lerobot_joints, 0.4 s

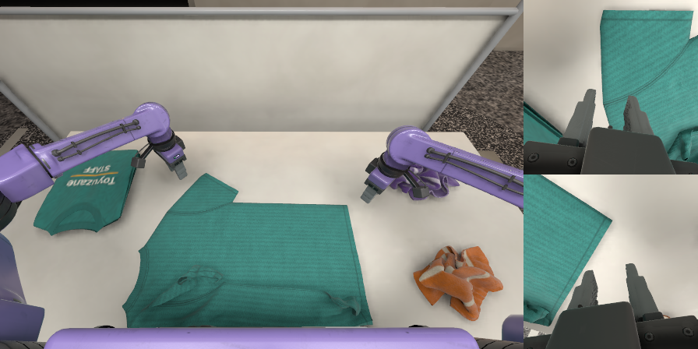R joints 94 69 72 108 -66 -91 26, 469 -324 931, 0 0 -100, 65 -76 0, 38. L joints 88 49 80 88 -63 -94 24, 554 266 930, 0 0 -100, -68 -74 0, 37. Torso joints 806. Base. Head 0 54. Camera 123 0 1512, 58 0 -81, 0 -100 0
{"right_j1.pos": 94.1, "right_j2.pos": 69.1, "right_j3.pos": 72.0, "right_j4.pos": 108.2, "right_j5.pos": -66.1, "right_j6.pos": -91.0, "right_j7.pos": 25.7, "right_grip.pos": 40, "left_j1.pos": 87.6, "left_j2.pos": 49.3, "left_j3.pos": 80.1, "left_j4.pos": 87.6, "left_j5.pos": -62.9, "left_j6.pos": -93.9, "left_j7.pos": 24.1, "left_grip.pos": 40, "t1.pos": 806.1, "forward.pos": 0.0, "left.pos": 0.0, "turn_left.pos": 0.0, "pan.pos": -0.1, "tilt.pos": 54.4}

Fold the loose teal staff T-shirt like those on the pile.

{"right_j1.pos": 89.8, "right_j2.pos": 65.3, "right_j3.pos": 71.1, "right_j4.pos": 106.1, "right_j5.pos": -71.0, "right_j6.pos": -85.2, "right_j7.pos": 4.3, "right_grip.pos": 40, "left_j1.pos": 82.9, "left_j2.pos": 41.1, "left_j3.pos": 81.2, "left_j4.pos": 78.1, "left_j5.pos": -66.2, "left_j6.pos": -90.1, "left_j7.pos": 0.8, "left_grip.pos": 40, "t1.pos": 805.9, "forward.pos": 0.0, "left.pos": 0.0, "turn_left.pos": 0.0, "pan.pos": -0.2, "tilt.pos": 54.4}
